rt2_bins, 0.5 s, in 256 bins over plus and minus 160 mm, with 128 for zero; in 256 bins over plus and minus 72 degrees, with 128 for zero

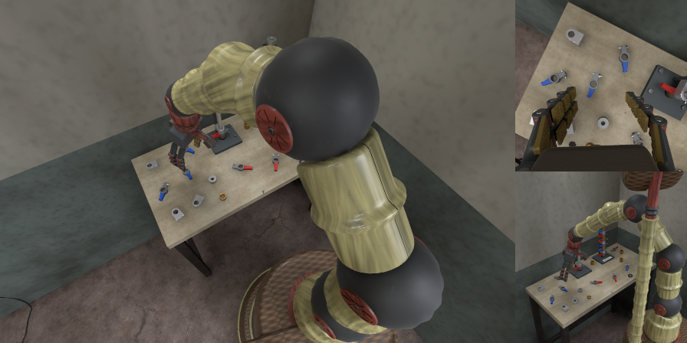R 561 277 837, 18 18 -97, 72 -69 1, 84. Base. Camera 42 176 1502, 51 -13 -85, -25 -97 0

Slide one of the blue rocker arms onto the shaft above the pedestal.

0 89 201 102 118 137 165 92 128 128 128
